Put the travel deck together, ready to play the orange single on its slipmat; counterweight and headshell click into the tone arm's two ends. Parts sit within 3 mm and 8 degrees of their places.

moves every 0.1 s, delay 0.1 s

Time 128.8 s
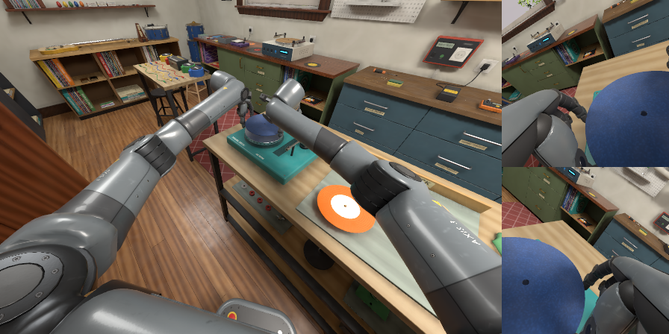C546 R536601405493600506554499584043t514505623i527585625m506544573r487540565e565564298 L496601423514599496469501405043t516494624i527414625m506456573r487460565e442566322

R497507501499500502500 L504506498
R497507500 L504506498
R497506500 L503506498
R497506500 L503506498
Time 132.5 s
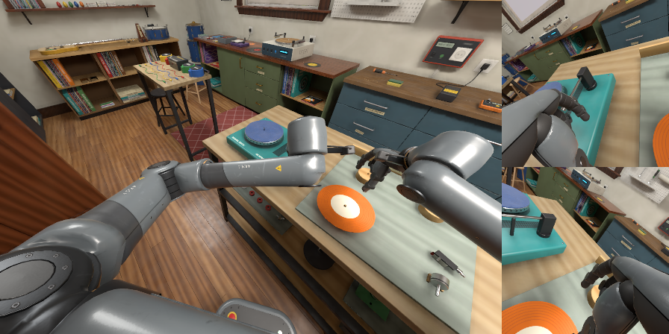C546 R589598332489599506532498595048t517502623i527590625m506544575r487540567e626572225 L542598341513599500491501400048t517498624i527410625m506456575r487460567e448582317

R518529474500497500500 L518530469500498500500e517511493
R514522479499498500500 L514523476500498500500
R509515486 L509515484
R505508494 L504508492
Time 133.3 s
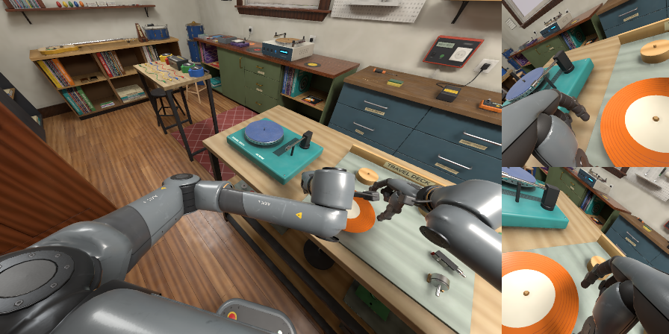C546 R599612318488599506527498596048t517502623i527590625m506544575r487540567e624572205 L552612325512599501495501400048t517498624i527410625m506456575r487460567e457588313

R504505499499500500500 L502505499
R507511498 L504511498500499500500
R507515498 L504514498
R505515499 L503513499
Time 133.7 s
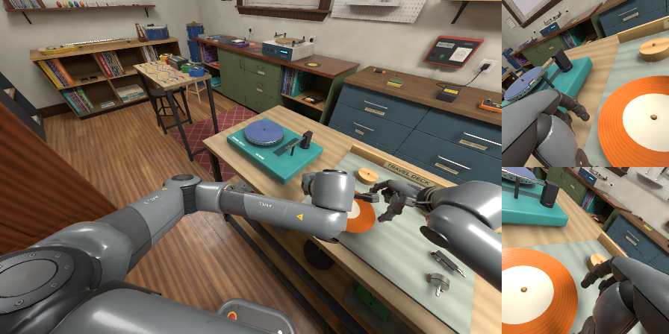C546 R601614318488599505527499596048t517502623i527590625m506544575r487540567e624572205 L552614325512599501496501400048t517498624i527410625m506456575r487460567e458589312

R500512500499500500500 L502509500
R497507500 L503504500
R495503501 L504501500
R495500501 L505500499
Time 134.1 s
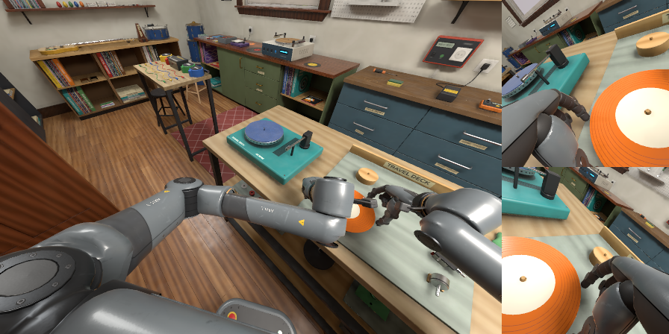C546 R601619318488599504527499596048t517502623i527590625m506544575r487540567e623574204 L554619325512599501496501400048t517498624i527410625m506456575r487460567e459590311

R495499501 L506500498
R494500500 L505499499
R495500500 L503499500
Lt502499500
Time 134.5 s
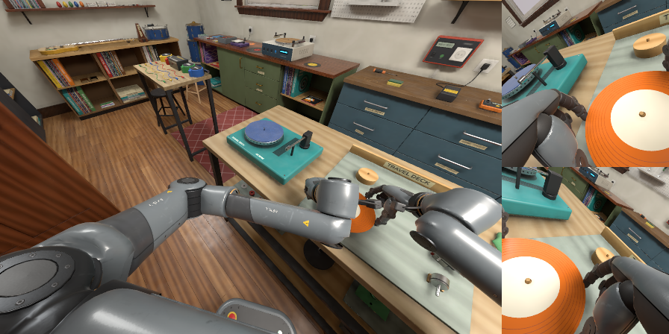C546 R599619318489599504527499596049t516502623i528590625m506544575r487540567e623575205 L556619325512599501496501400049t515498623i528410625m506456575r487460567e461590311

Rt502501501 L502499499500500499500t503499500
Lt504498501i500501501
R497499500t503501501i500498500
R497495500 L502495499t505498501
R496491500t502501500 L502491499t504499500i500501500
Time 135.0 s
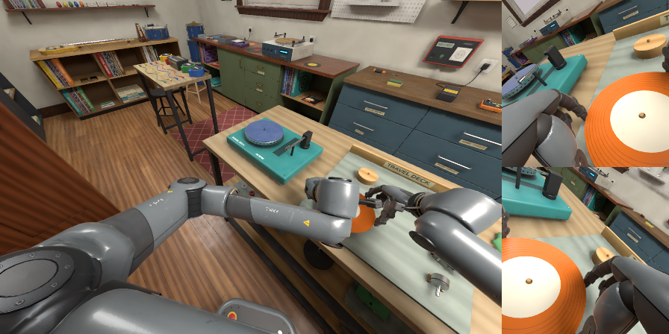C546 R599619318489599504527500596049t515502624i528591625m506544575r487540567e623575205 L556618325512599501497501400049t514498624i528409625m506456575r487460567e461590311

R496488500m500500499r500500499 L502487499t503499500m500500499r500500499
R496485501t502500500 L502484499m500500498
R495479503m500500498 L500479502r500500498e503490505
R492474506500500500500 L497474507500501500500
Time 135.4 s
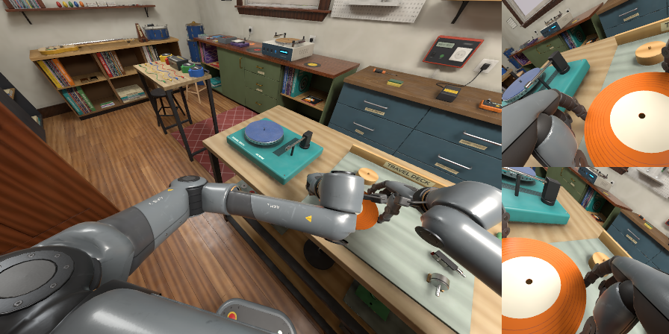C546 R599613318489599504527500596049t515502623i528591625m506544574r487540566e624573206 L556613325512599501497501400050t514499623i528409625m506456574r487460566e462589311

R485472515500501500500 L490471518500502500500
R478472525501502501500 L484471528499503500500
R476472530501503500500 L481472533500503499500
R475472530500503500500 L480472535500504499500
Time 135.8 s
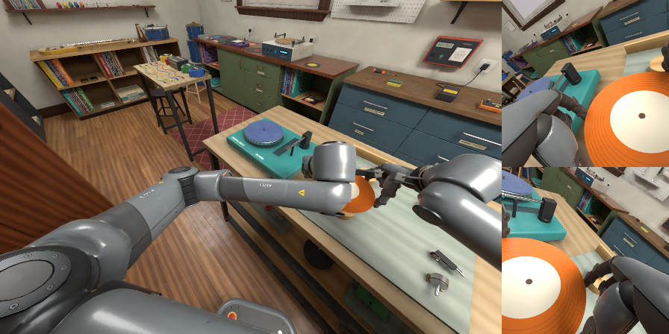C546 R593602327489599505530499595050t515501623i528591625m506544573r487540566e626570216 L550601334512599500494501400050t514499623i528409625m506456573r487460565e458584315

R474474531500503501500 L479474536500504500500
R473479533501503501500 L478478537500504500500e478486507
R472484535501503500500 L477484539500504499500e476488505
R471487536501504500500 L476488541500504499500e477490503
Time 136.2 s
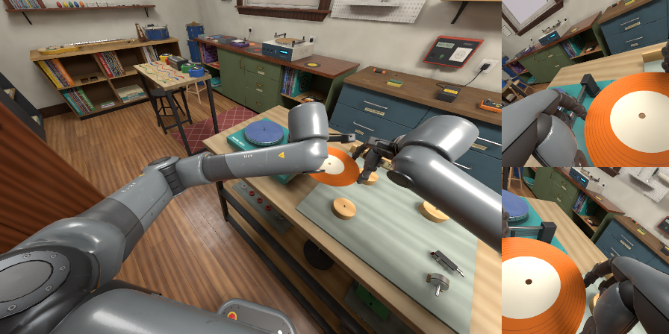C546 R582592341489599505535499594050t515501623i528591625m506544573r487540566e625571237 L540591351512599500488501401050t514499623i528409625m506456573r487460565e448579318

R471491537501504500500 L475492541500504499500
R470495537501503501500 L475494542500504500500
R471497537501503501500 L476497541500504500500
R471498537501504500500 L476498541501504499500
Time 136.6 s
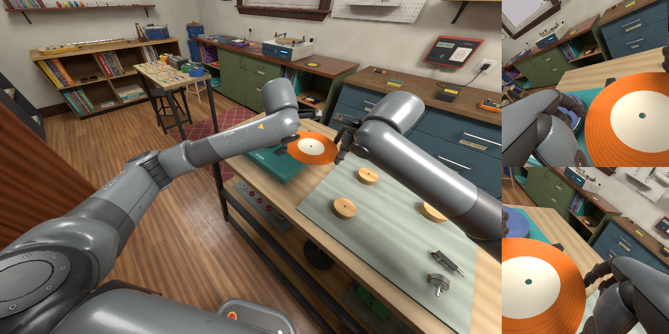C546 R570589356489599506540499592049t515501623i528590625m506544573r487540566e618573259 L529588369512599499482501402050t514499623i528409625m506456573r487460565e439575319

R470499537501504500500 L475500542501504499500
R470499538501504500500 L475499542500504499500
R470499538501504500500 L475499541500504500500
R470499537501504501500 L476499541501504500500
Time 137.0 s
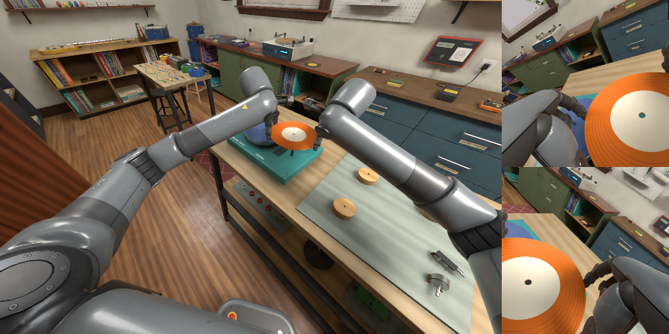C546 R558589373490599506546499589050t515501623i528590625m506544573r487540566e605572276 L518588387513599498476501403050t515499623i528409625m506456573r487460565e434573319

R471500537501504501500r500500499e465489529 L476500541501504499500
R470502538501504500500e463486527 L476501542501504499500
R470505538502504500500 L476505541501504499500
R471510537502504501500 L477511539500504500500
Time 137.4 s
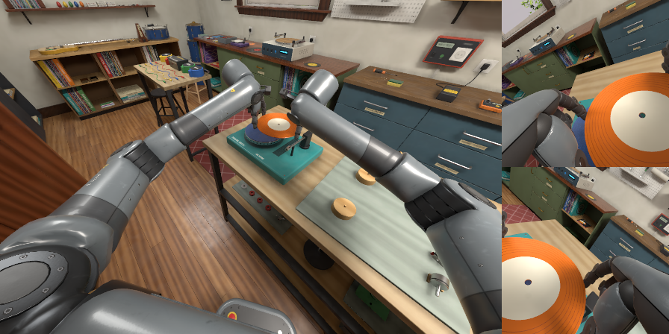C546 R546590389490599507551499586050t514501623i528590625m506544573r487540565e590567289 L507589406512599498471501404050t515498623i528408625m506456573r487460565e434569320

R474517532501503501500 L481518535501503500500
R478523527501503500500 L484523530501503499500
R484521520 L489521521
R489515513 L494516513501501500500
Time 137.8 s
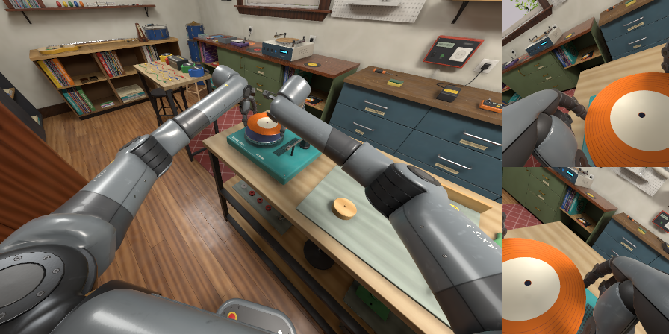C546 R536598401491599507555499584050t514501623i528590625m506544573r487540565e572564296 L498597420513599497467501406050t515498623i528408625m506456573r487460565e439566321

R494508506501501501500 L499508505501501500500
hold
hold
R498499500501500500500
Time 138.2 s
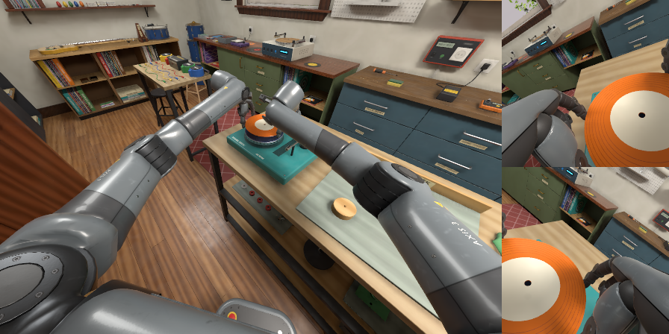C546 R535601404490599508556499583050t514501623i528590625m506544573r487540565e566564297 L496601423513599497466502406050t515498623i528408625m506456573r487460565e442566322

hold
L502501499
R497500502498500500500 L502503500498500500500
R497502503497500500500 L502505500496501499500
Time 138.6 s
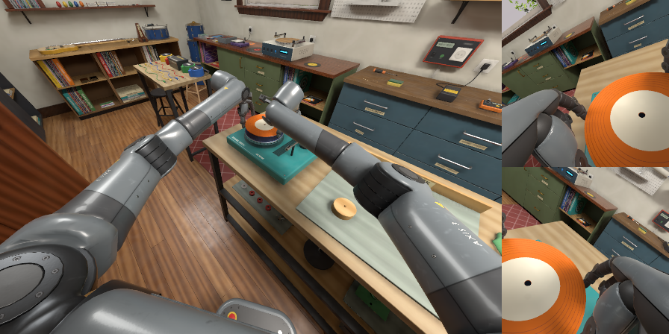C546 R535602404491599508556499583050t514501623i528590625m506544573r487540565e566564297 L496601423513599497466502406050t515498623i528408625m506456573r487460565e442566322

R497504502498500500500 L502506500
R498505501 L503506499
R498505500 L503506498500500500500
R498505500 L503506498
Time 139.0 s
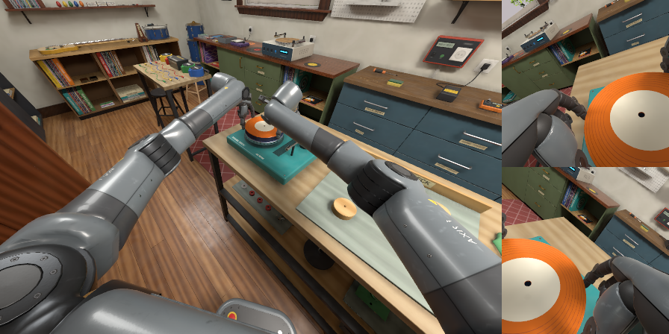C546 R535604404491600505555501583050t514500623i528590625m506544573r487540565e563563298 L496604423513599494466499406050t515498623i528408625m506456573r487460565e444566322

R498506500 L503506499
R498506500 L503506499
R498504500 L502504499
hold
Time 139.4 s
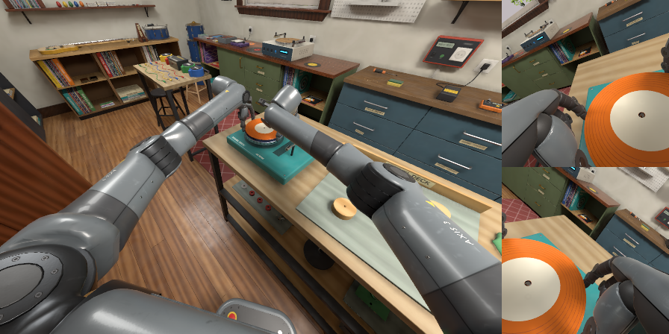C546 R535606404491600505555501583050t514500623i528590625m506544573r487540565e563565298 L496606423513599494466499406050t515498623i528408625m506456573r487460565e444567322

hold
R499502500 L501503499
R501504499t503501500i500501500 L499505500t502501500i500501500
R503505498t503499500i500503500m500500501r500500501 L497506501t501503500i500499500m500500501r500500501
R504504498t502497500i500504500m500500502r500500502 L496504502t501504500i500497500m500500502r500500502
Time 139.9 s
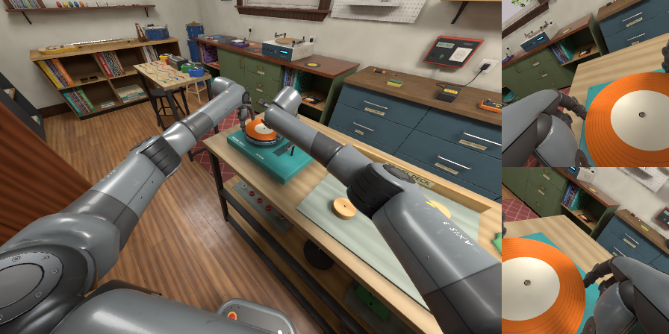C546 R535607404491599505555500583050t515500623i528590625m506544573r487540565e563565298 L496607424513599494466499406050t516499623i528408625m506456573r487460565e445567322

R505496498i500504500 L496496503
R505486498 L497485501
R508478494500501499500 L503480492500503500500e489493499
R513473490500501498500 L511480481501506501500
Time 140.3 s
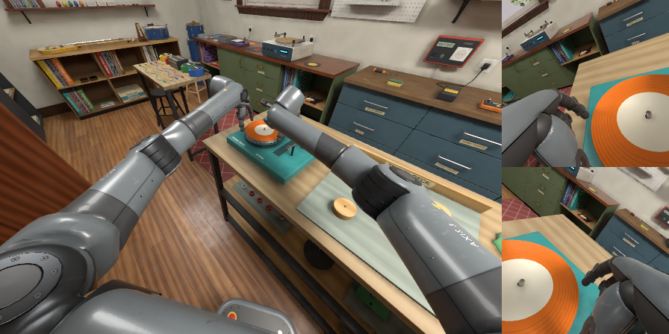C546 R537605403491599505556501583055t516498623i528595625m506544575r487540567e566566297 L494605424513599494465499406055t517502623i528405625m506456575r487460567e444566322

R524472482499502497500e530493495 L522484468501510501500
R535473475498504496500 L530489458501514501500
R542479471497505495500 L533489454501515501500
R545485469497506494500 L534489452501515501500
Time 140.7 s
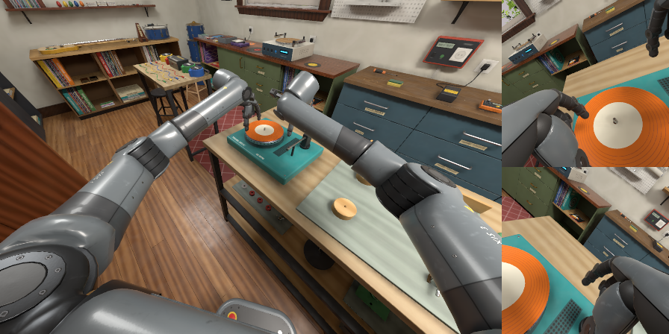C546 R545595398495600505558499582055t517497623i528595625m506544575r487540567e579563295 L502599414512599494455500411055t517503623i528405625m506456575r487460567e436568320

R546492468497506493500 L534489452501516501500
R547497467497505493500e536503479 L534490452501516501500
R548499467497506493500e535502477 L535490452501516501500
R548500467497506494500e532502476 L535491451501516501500
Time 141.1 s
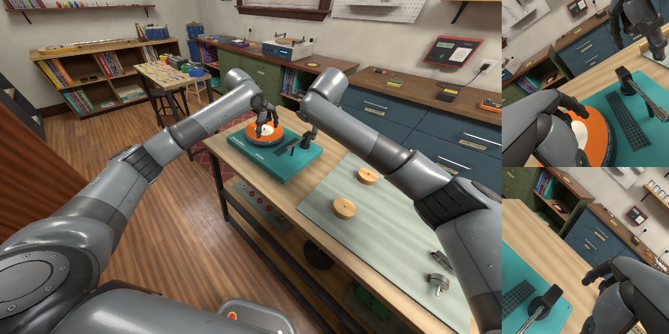C546 R567589382506600501565495576055t517497623i528595625m506544575r487540567e595565287 L518593391508600494433501426055t517503623i528405625m506456575r487460567e433571319

R544501469497505494500e528502476 L534495452501516501500
R540501472497505494500e524500477 L534499452501516501500
R531501479497504496500 L534503453500515501500
R521500486498503497500 L534507453501515500500
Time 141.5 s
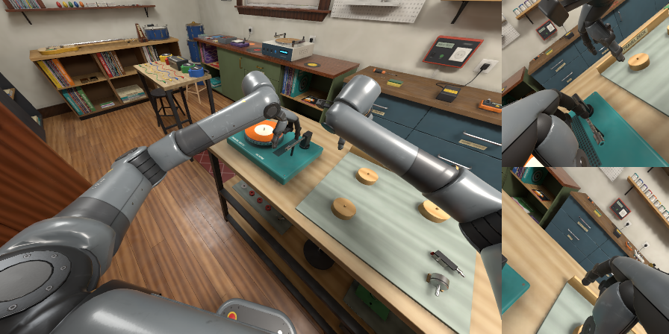C546 R587589369515599497570491570055t517497623i528595625m506544575r487540567e607566276 L533591369505600495417502444055t517503623i528405625m506456575r487460567e435573319

R510500493 L534512453501516500500
R502500498 L533514453501516500500
L532515453502515500500
L532516454502515500500
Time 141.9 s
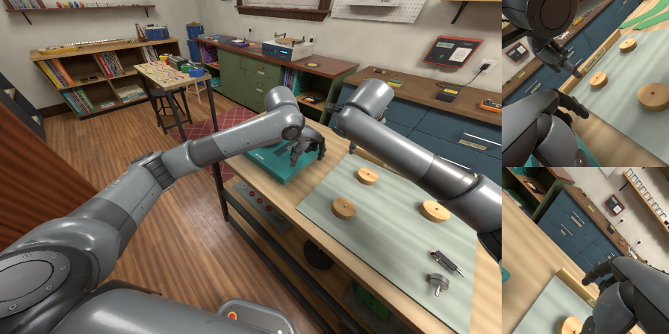C546 R593589365517598495572491569055t517497623i528595625m506544575r487540567e610566272 L548596348504600496406502465055t517503623i528405625m506456575r487460567e442576319

L533515454501515500500
L533515454501515500500e523504499
L531515456501514500500
L528514460501513499500
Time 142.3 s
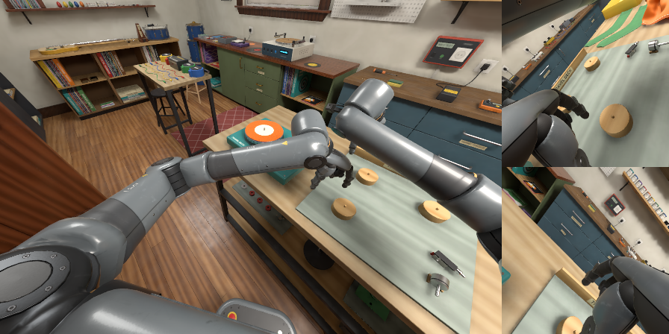C546 R593589365517598495572491569055t517497623i528595625m506544575r487540567e610566272 L561601330503600498401502485055t517503623i528405625m506456575r487460567e452579318

L522511468501510499500
L515507478501507500500
L508503489500504500500
R500500500 L502501497
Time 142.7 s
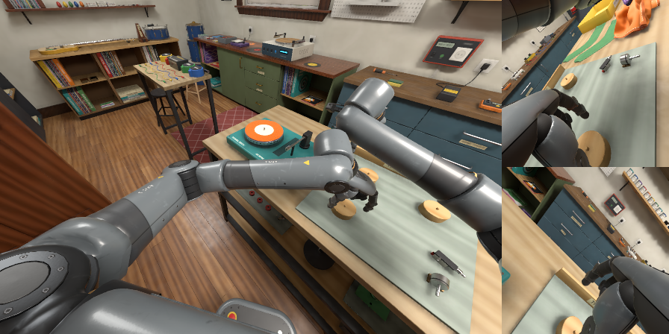C546 R593588365517598495572491569055t517497623i528595625m506544575r487540567e610566273 L572607314502600499400503503055t517502623i528405625m506456575r487460567e460580317

hold
hold
hold
hold
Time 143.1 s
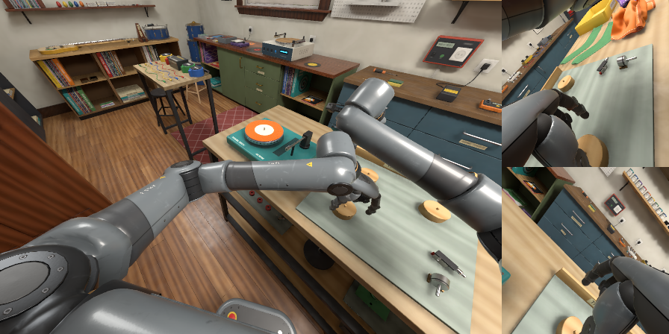C546 R593588365517598495572491569055t517497623i528595625m506544575r487540567e610566272 L573607313503600499400503505055t517503623i528405625m506456575r487460567e461580316

B501500497
B502500487
L500500500 B505500473
R502500499 L502500499 B507500457
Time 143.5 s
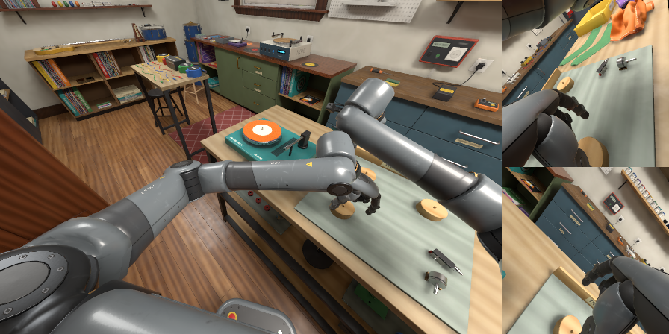C546 R593588365517598495572491569055t517497623i528595625m506544575r487540567e610566273 L573607313503600499400503505055t517503623i528405625m506456575r487460567e460580316

B509500446
R503501499 B511499438
L501500499 B513499432
B513499428
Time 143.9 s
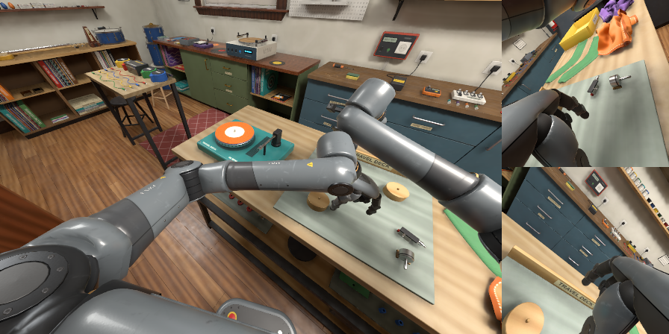C546 R593588365517598495572491569055t517497623i528595625m506544575r487540567e609566274 L573607313503600499400503505055t517503623i528405625m506456575r487460567e458580315

B513499427
B513499429
B512499435
B511499442
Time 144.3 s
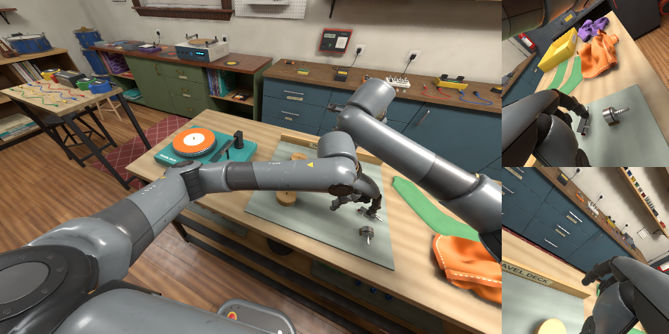C546 R593589365517598495572491569055t517497623i528595625m506544575r487540567e609566274 L573607313503600499400503505055t517502623i528405625m506456575r487460567e458580315

B509499452
B506500464
R498499500 L498499500 B504500476
B502500490
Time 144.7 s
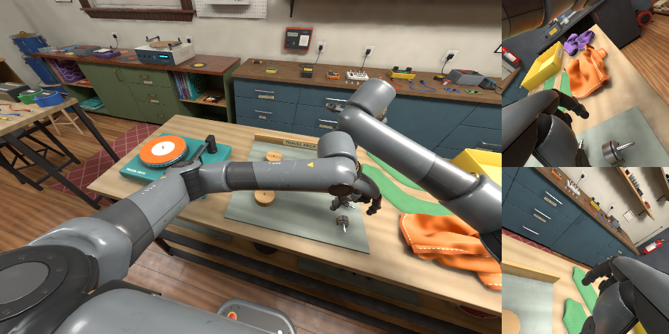C546 R593589365517598495572491569055t517497623i528595625m506544575r487540567e610566273 L573607313503600499400503505055t517502623i528405625m506456575r487460567e460580316

R497499501
L498500501
hold
hold
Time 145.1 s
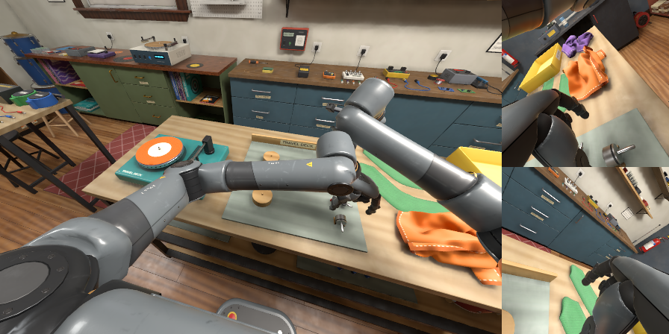C546 R593588365517598495572491569055t517497623i528595625m506544575r487540567e611566272 L573607313503600499400503505055t517503623i528405625m506456575r487460567e461580316

hold
L499503500t500497500i500502500
L498507499t500494500i499505500
L497511499
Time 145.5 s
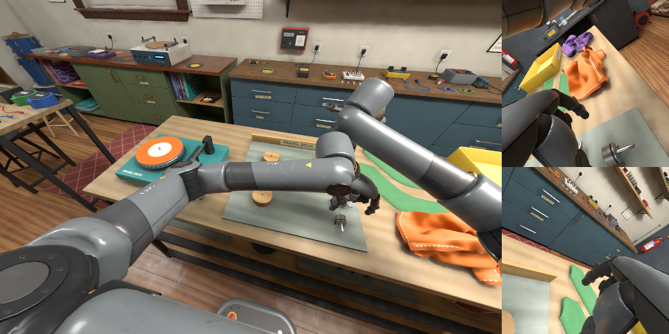C546 R593588365517598495572491569055t517497623i528595625m506544575r487540567e610566273 L573608313503600499400503505053t517501623i528406625m506456575r487460567e460581316

L497513498t500495500i500505500
L497515498t500495500i500505500
L497515499t500495500i500505500
L498514500500501500500t500495500i500505500
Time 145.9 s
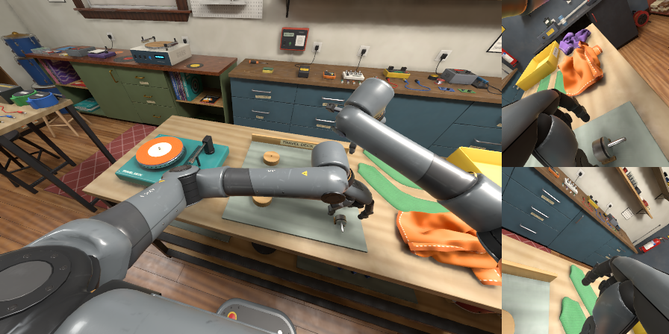C546 R593588365517598495572491569055t517497623i528595625m506544575r487540567e610566273 L572614312503600499400503505043t517494623i527413625m506456575r487460567e459583315

L499511500t500496500i500505500
L500510500t500496500i500505500
L500509500t500497500i500505500
L500507500t500497500i500505500
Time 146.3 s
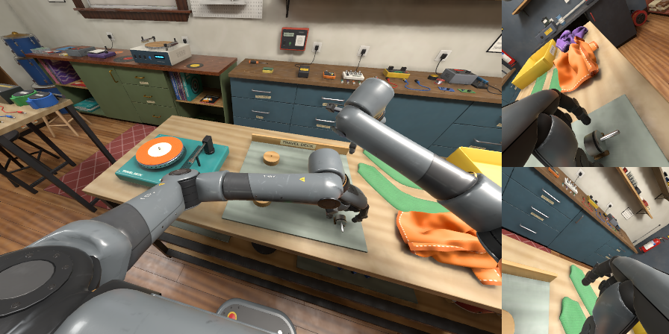C546 R593588365517598495572491569055t517497623i528595625m506544575r487540567e610566273 L571619312503600499400503506036t517490623i527419625m506456575r487460567e458586314

L500506500i500505500
Lt500497500i500505500
Lt500497500i500505500
Lt500496500i500505500
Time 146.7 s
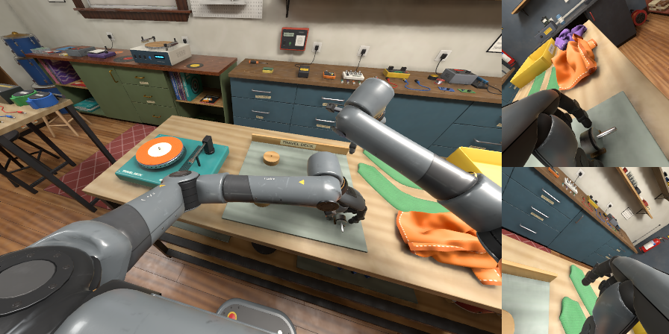C546 R593588365517598495572491569055t517497623i528595625m506544575r487540567e610566272 L571621312503600499400503506030t517487623i526425625m506456575r487460567e457587314

Lt500496500i500505500
Lt500496500i500505500
Lt500496500i500505500
Lt500496500i500505500
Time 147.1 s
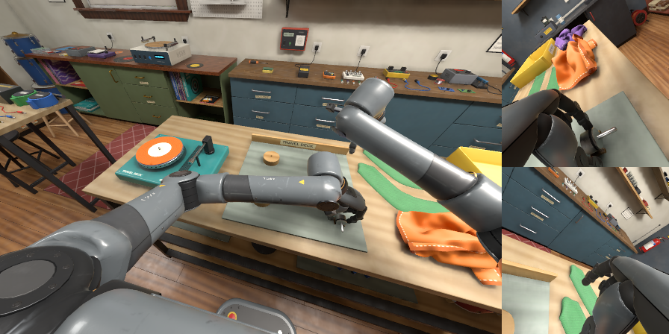C546 R593588365517598495572491569055t517497623i528595625m506544575r487540567e610566273 L571621312503600499400503506022t517482623i526431625m506456575r487460567e457587314

Lt500496500i500505500
Lt500496500i500505500
Lt500496500i500500499
Lt500496500i500500499
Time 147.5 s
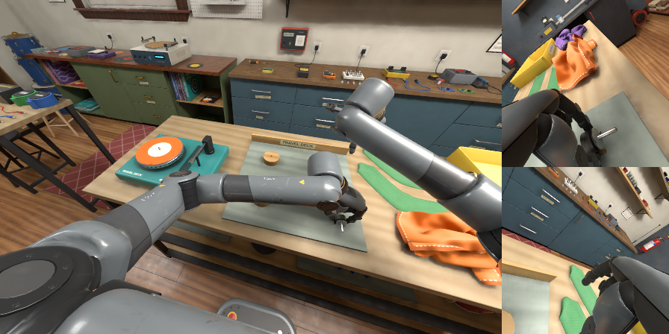C546 R593588365517598495572491569055t517497623i528595625m506544575r487540567e610566273 L571621312503600499400503506017t517478623i525434625m506456575r487460567e457587314

Lt499500500i500502500
Lt501491498i499513497m500500498r500500499
Lt502480495i498523492m500500497r500500497
Lt503472491i498529487
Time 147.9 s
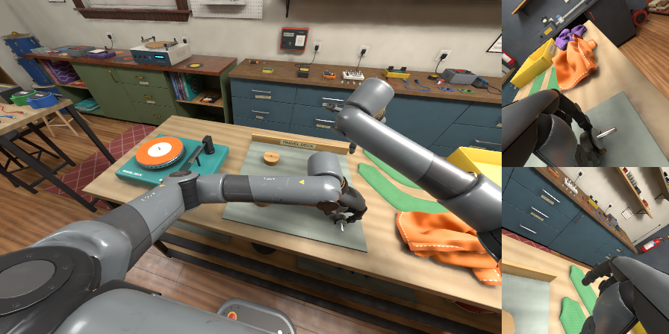C546 R593588365517598495572491569055t517497623i528595625m506544575r487540567e610566273 L571621312503600499400503506013t517476623i525436625m506456574r487460566e457587314

Li498527488m500500497r500500497
Lt505472491i498527488m500500497r500500497
Lm500500497r500500497
Rt500504500i499496500 L499499499m500500497r500500497
